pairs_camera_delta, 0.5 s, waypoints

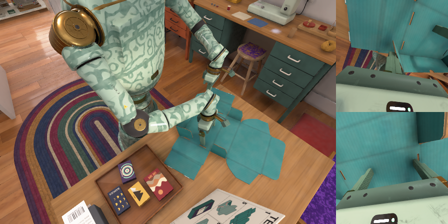R 189 98 846, 16 67 72, -51 68 -52, 110. L 212 -103 945, -7 76 65, -50 54 -68, 0. Base. Camera 746, 0 -61 -79

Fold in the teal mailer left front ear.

R: position x=+1 y=+6 z=+7 rotation rx=+0.6 ry=+0.3 rz=-0.4 grip=-1 | L: position x=-47 y=+62 z=-38 rotation rx=+1.0 ry=-1.1 rz=+1.5 grip=+1 | base forward=+0 left=+0 turn_left=+0.0
